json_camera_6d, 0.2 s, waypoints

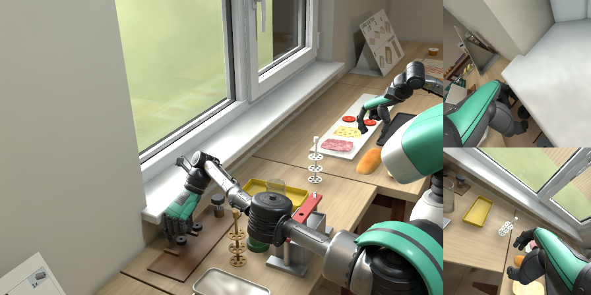R 462 -48 1486, 7 89 44, -69 -28 67, 44, tips 15 18 124, 23 76 125, 6 77 125, -10 40 66, -22 39 60. L -121 247 1402, 6 89 45, 74 -34 58, 31, tips 15 -15 125, 15 -78 125, 6 -44 74, -10 -40 66, -21 -39 59. Base. Camera 897, -6 -89 -46
{"right": {"position": [0.462, -0.048, 1.486], "rotation": [-0.719, 0.350, -0.600, -0.692, -0.279, 0.666], "gripper": 0.044, "thumb": [0.015, 0.018, 0.124], "index": [0.023, 0.076, 0.125], "middle": [0.006, 0.077, 0.125], "ring": [-0.010, 0.040, 0.066], "little": [-0.022, 0.039, 0.060]}, "left": {"position": [-0.121, 0.247, 1.402], "rotation": [-0.672, -0.297, 0.678, 0.738, -0.339, 0.583], "gripper": 0.031, "thumb": [0.015, -0.015, 0.125], "index": [0.015, -0.078, 0.125], "middle": [0.006, -0.044, 0.074], "ring": [-0.010, -0.040, 0.066], "little": [-0.021, -0.039, 0.059]}, "base": [0.000, 0.000, 0.000]}

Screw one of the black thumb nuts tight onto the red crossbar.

{"right": {"position": [0.462, -0.048, 1.486], "rotation": [-0.719, 0.350, -0.600, -0.692, -0.279, 0.666], "gripper": 0.043, "thumb": [0.015, 0.018, 0.124], "index": [0.024, 0.075, 0.125], "middle": [0.006, 0.076, 0.125], "ring": [-0.010, 0.040, 0.066], "little": [-0.021, 0.039, 0.059]}, "left": {"position": [-0.120, 0.265, 1.410], "rotation": [-0.672, -0.298, 0.677, 0.738, -0.346, 0.580], "gripper": 0.030, "thumb": [0.015, -0.017, 0.125], "index": [0.015, -0.077, 0.125], "middle": [0.006, -0.044, 0.074], "ring": [-0.010, -0.040, 0.066], "little": [-0.021, -0.039, 0.059]}, "base": [0.000, 0.000, 0.001]}
